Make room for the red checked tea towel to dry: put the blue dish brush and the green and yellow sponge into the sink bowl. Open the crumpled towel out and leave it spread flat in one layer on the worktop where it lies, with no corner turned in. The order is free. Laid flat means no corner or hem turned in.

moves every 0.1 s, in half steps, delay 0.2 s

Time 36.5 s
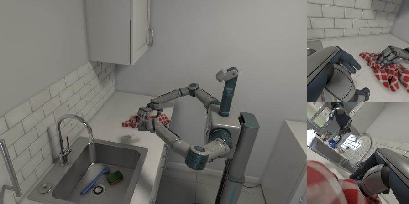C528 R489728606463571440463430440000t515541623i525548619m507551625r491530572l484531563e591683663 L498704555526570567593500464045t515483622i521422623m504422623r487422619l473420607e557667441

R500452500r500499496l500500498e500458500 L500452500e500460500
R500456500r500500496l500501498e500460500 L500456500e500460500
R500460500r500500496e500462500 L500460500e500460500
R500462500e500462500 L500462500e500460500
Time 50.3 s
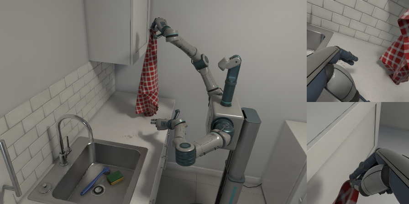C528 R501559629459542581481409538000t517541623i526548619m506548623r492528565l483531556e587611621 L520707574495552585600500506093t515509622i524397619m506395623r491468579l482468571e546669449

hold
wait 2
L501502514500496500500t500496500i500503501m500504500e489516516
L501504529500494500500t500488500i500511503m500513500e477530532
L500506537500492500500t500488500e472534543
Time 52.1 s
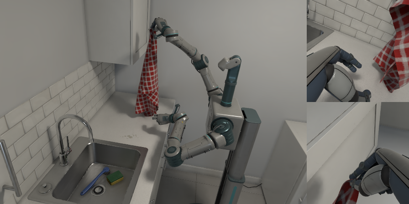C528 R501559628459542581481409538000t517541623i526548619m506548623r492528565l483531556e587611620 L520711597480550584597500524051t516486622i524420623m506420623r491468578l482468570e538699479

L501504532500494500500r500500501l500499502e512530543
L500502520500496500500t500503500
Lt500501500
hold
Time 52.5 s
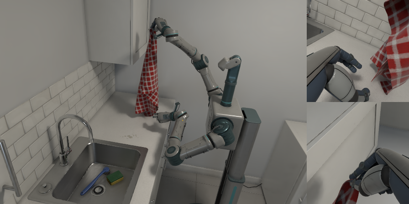C528 R501559629459542581481409538000t517541623i526548619m506548623r492528565l483531556e587611620 L519712604475550583596500529048t515484622i524421623m506421623r491468578l482468570e540707489

hold
hold
hold
hold
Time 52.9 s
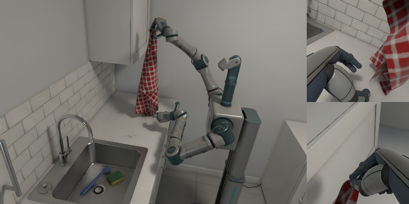C528 R501559628459542581481409538000t517541623i526548619m506548623r492528565l483531556e587611620 L519712605474550583595500530050t515485622i524420623m506420623r491469578l482468570e540707490

L498502501
L493502510
L488500524
L484500529
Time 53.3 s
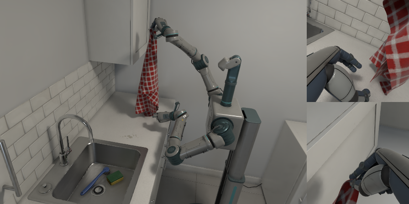C528 R501559629459542581481409538000t517541623i526548619m506548623r492528565l483531556e587611620 L519712605474550583595500530050t515485622i524420623m506420623r491469578l482468570e540707490

L483502530
L483502527
L486502528
L485500526
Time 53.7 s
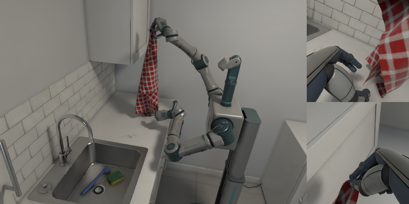C528 R501559629459542581481409538000t517541623i526548619m506548623r492528565l483531556e587611620 L515712612474550583595500530050t515485622i524420623m506420623r491469578l482468570e539706495

L485500526
L489500516
hold
hold
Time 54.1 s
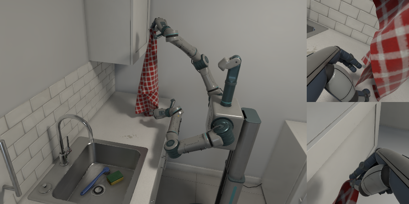C528 R501559629459542581481409538000t517541623i526548619m506548623r492528565l483531556e587611620 L512713617474550583595500530050t515485622i524420623m506420623r491469578l482468570e539704500

hold
hold
hold
hold
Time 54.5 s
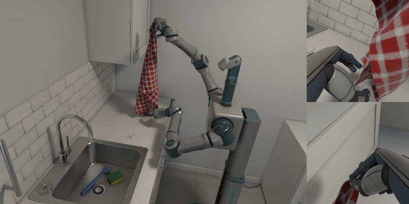C528 R501559628459542581481409538000t517541623i526548619m506548623r492528565l483531556e587611620 L512713617474550583595500530050t515485622i524420623m506420623r491469578l482468570e539704501

hold
L500500503t500498500i500502500m500502500
L498500507t500495500i500504500m500505500
L497500510i500504500
L497500510i500505500m500504500
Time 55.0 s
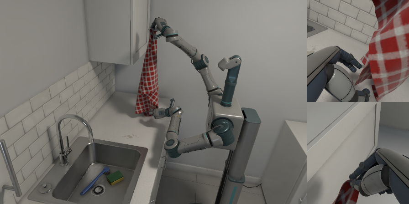C528 R501559628459542581481409538000t517541623i526548619m506548623r492528565l483531556e587611620 L512713618474550583595500530048t515484622i524421623m506421623r491469578l482468570e539704501

Li500506500m500504500
Li500506500m500504500
L500500500t500497500i500506500m500504500
Lt500496500i500506500m500504500
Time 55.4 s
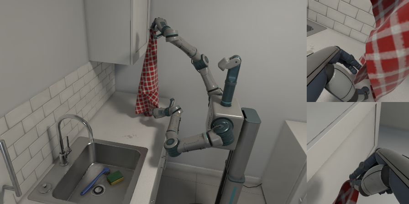C528 R501559629459542581481409538000t517541623i526548619m506548623r492528565l483531556e587611620 L511713619474550583595500530038t515480622i524428623m506427623r491469578l482468570e539703503

Lt500496500i500506500m500504500
Lt500496500i500506499m500504500
Lt500495500i500506499m500504500
Lt500495500i500505499m500504500
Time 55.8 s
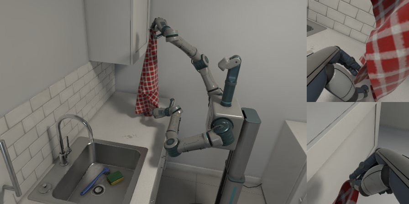C528 R501559629459542581481409538000t517541623i526548619m506548623r492528565l483531556e587611620 L511713619474550583595500530029t515477622i524434623m506431623r491469578l482468570e539703503

Lt500495500i500502500m500504500
Lt500495500i500501500m500504500
Lt500495500m501504500
Lt500495500i500503499m501504500
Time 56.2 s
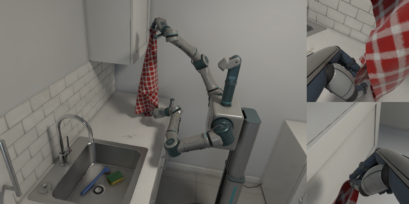C528 R501559629459542581481409538000t517541623i526548619m506548623r492528565l483531556e587611620 L511713619474550583595500530017t515471622i524440622m506436623r491469578l482468570e539703503

Lt500495500i500504499m500504500
Lt500495500m500505500
Lt500495500i500498501m500505500
Lt500495500i500499500m500505500
